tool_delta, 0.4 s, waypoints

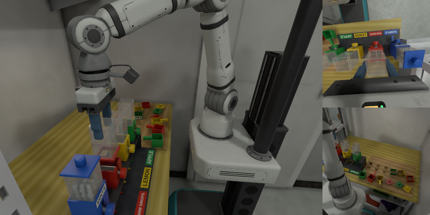R -146 241 371, 0 100 1, -8 1 -100, 51. Base. Camera 549, 1 43 90, 100 -2 0

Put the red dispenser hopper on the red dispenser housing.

R499499510500500500495
